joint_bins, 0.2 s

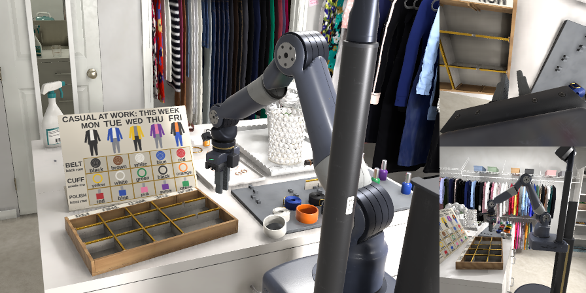R joints -15 38 85 0 57 -17, 510 122 1009, -1 0 -100, 53 -85 -1, 20. Torso joints 580. Base. Camera -624 626 1592, 86 -37 -34, -39 -92 3

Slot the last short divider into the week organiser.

148 126 132 127 125 88 47 128 128 128 128
